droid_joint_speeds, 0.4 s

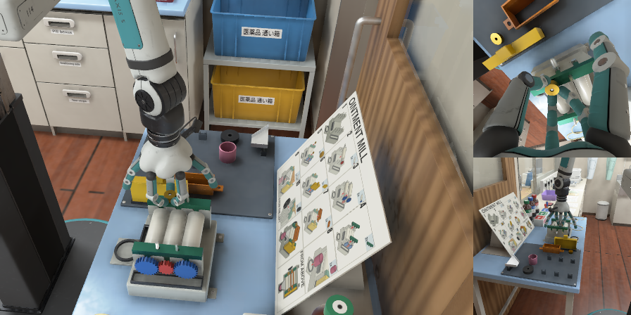R joints 29 52 112 0 15 52, 453 -218 121, 0 0 -100, 14 -99 0, 20, tips 0 -18 146, 89 -29 145, 11 14 146, -10 15 146, -91 -29 144. Torso joints 929. Base. Camera 617 -831 776, -4 75 -66, 100 8 4

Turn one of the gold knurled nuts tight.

[0.00, 0.00, -0.01, -0.01, 0.01, 1.96, 0.97, 0.000, 0.000, 0.000, 0.000, 0.000, 0.000, 0.000, 0.000, 0.000, 0.000, 0.000, 0.000, 0.004, 0.002, 0.003, 0.000, 0.000, 0.000, 0.000]
